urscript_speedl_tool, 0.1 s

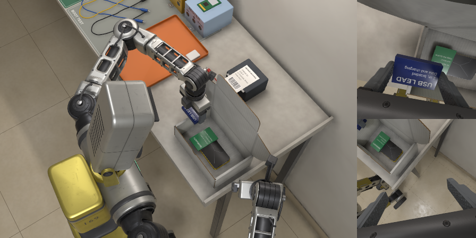R 217 1201 426, 3 91 42, 100 0 -8, 110. L 50 1335 754, 0 100 1, 58 1 -82, 79. Base. Camera 1450, 0 88 48, 100 0 0

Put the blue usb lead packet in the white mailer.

speedl(in_tool([0.000, 0.000, 0.000, 0.00, 0.00, 0.00]), a=5) # right
rq_move(0) # right
speedl(in_tool([-0.013, 0.229, 0.011, 0.00, 0.00, 0.02]), a=5) # left
rq_move(78) # left
set_base([0.000, 0.000, 0.00])
